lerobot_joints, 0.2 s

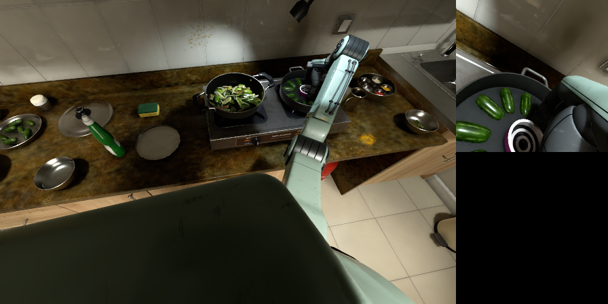R joints -48 57 65 14 -87 -19, 553 623 1007, 0 0 -100, 33 94 0, 38, tips 19 16 149, 19 94 150, 8 53 80, -13 50 71. Torso joints 560. Base. Head 76 58. Camera 47 68 1526, 13 51 -85, 97 -24 0
{"j1.pos": -48.0, "j2.pos": 57.3, "j3.pos": 64.7, "j4.pos": 13.6, "j5.pos": -87.0, "j6.pos": -19.2, "grip.pos": 33, "thumb_x.pos": 19.4, "thumb_y.pos": 16.0, "thumb_z.pos": 148.6, "index_x.pos": 19.1, "index_y.pos": 94.1, "index_z.pos": 149.6, "middle_x.pos": 8.4, "middle_y.pos": 52.8, "middle_z.pos": 79.9, "ring_x.pos": -13.4, "ring_y.pos": 50.0, "ring_z.pos": 70.8, "t1.pos": 560.2, "forward.pos": 0.0, "left.pos": 0.0, "turn_left.pos": 0.0, "pan.pos": 76.1, "tilt.pos": 58.0}

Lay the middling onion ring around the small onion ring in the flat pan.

{"j1.pos": -48.0, "j2.pos": 56.7, "j3.pos": 64.5, "j4.pos": 13.6, "j5.pos": -86.2, "j6.pos": -19.4, "grip.pos": 21, "thumb_x.pos": 19.5, "thumb_y.pos": 20.4, "thumb_z.pos": 148.9, "index_x.pos": 19.6, "index_y.pos": 89.3, "index_z.pos": 149.2, "middle_x.pos": 8.3, "middle_y.pos": 52.8, "middle_z.pos": 79.8, "ring_x.pos": -13.4, "ring_y.pos": 50.1, "ring_z.pos": 71.1, "t1.pos": 560.3, "forward.pos": 0.0, "left.pos": 0.0, "turn_left.pos": 0.0, "pan.pos": 76.1, "tilt.pos": 57.9}
